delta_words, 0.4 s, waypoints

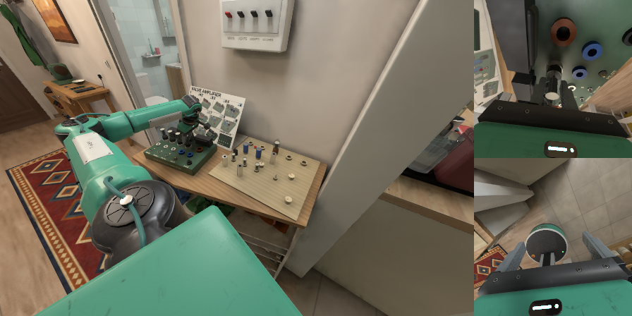R 507 315 73, 0 100 0, 62 0 -79, 110. L -267 461 703, -33 93 16, -42 0 -91, 28. Base. Head 52 40. Camera 565, 0 64 76, 100 0 0

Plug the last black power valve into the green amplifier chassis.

R right 0 L up 1 tipaway 0 open 15 B500500500
